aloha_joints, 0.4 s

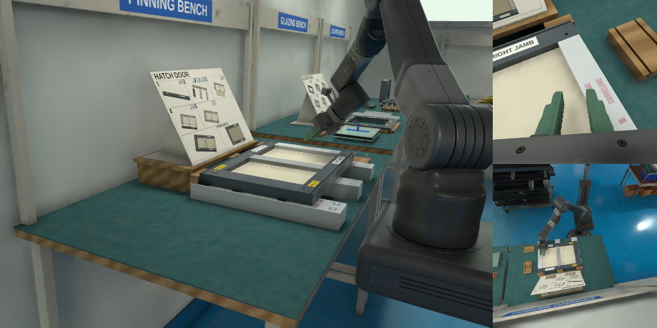R joints 57 56 66 59 33 97, 498 -558 912, 69 -23 -68, -32 -95 0, 26. Torso joints 483. Base. Camera 56 779 1202, 44 -86 -28, -88 -47 4
[1.002, 0.976, 1.152, 1.022, 0.570, 1.694, 0.24, 0.483, 0.000, 0.000, 0.000]

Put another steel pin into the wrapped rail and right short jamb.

[1.117, 1.045, 1.045, 0.962, 0.557, 1.787, 0.24, 0.483, 0.000, 0.000, 0.000]
